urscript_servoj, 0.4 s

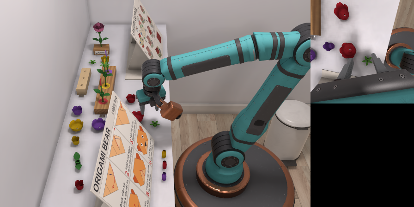R joints -5 -24 132 -10 68 -108, 418 -5 75, 9 -16 -98, -89 -46 0, 54. Base. Camera 296 1019 1048, 7 -74 -67, -100 -10 0
servoj([-0.0904, -0.4113, 2.2995, -0.1831, 1.1873, -1.8931])
rq_move(131)
set_base([0.000, 0.000, 0.0000])

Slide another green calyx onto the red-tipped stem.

servoj([-0.1573, -0.4419, 2.3588, -0.1814, 1.1788, -1.7794])
set_base([0.000, 0.000, 0.0003])
